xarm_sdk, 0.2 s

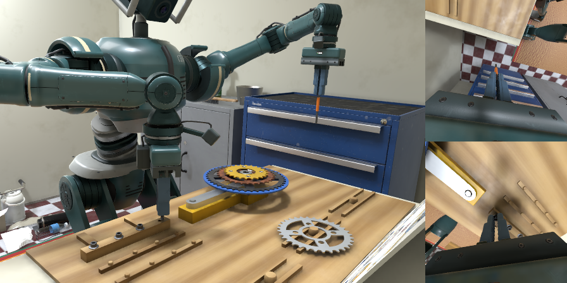R 410 -246 52, 1 0 -100, 83 -56 1, 8. L 408 346 233, 0 0 -100, -100 -3 0, 4. Base. Camera 875 -647 321, -64 73 -23, 75 67 4
right.set_servo_cartesian([409.7, -246.3, 51.8, 179.7, -0.1, 55.8])
right.set_gripper_position(64)
left.set_servo_cartesian([407.9, 345.9, 232.8, 179.8, -0.1, -88.5])
left.set_gripper_position(31)
base.move(0.0, 0.0, 0.0)

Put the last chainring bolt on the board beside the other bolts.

right.set_servo_cartesian([408.4, -248.0, 51.4, 179.7, -0.1, 55.8])
right.set_gripper_position(0)
left.set_servo_cartesian([408.0, 346.1, 232.8, 179.8, -0.1, -88.5])
left.set_gripper_position(2)
base.move(-0.1, -0.1, 0.0)
